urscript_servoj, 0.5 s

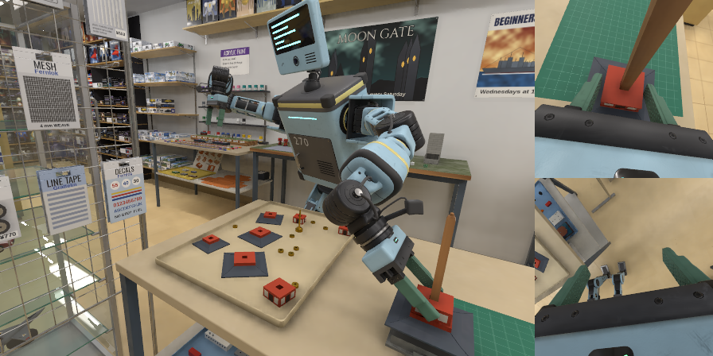R joints 132 60 -77 119 -79 104 -119, 438 -278 314, 17 0 -98, 0 -100 0, 110. L joints 115 52 -119 48 61 -83 -65, 518 716 83, -24 73 -64, 95 31 0, 64. Torso joints 402. Base. Camera 976 865 386, -58 -78 -25, -81 59 3
servoj([2.3087, 1.0410, -1.3439, 2.0778, -1.3751, 1.8103, -2.0702]) # right
rq_move(0) # right
servoj([1.9994, 0.9082, -2.0753, 0.8428, 1.0609, -1.4456, -1.1432]) # left
rq_move(107) # left
set_torso([0.402])
set_base([0.000, 0.000, 0.0000])

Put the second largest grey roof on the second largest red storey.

servoj([2.3070, 1.0422, -1.3448, 2.0786, -1.3762, 1.8089, -2.0709]) # right
servoj([2.0698, 0.9091, -2.1155, 0.9574, 1.0661, -1.5026, -1.0947]) # left
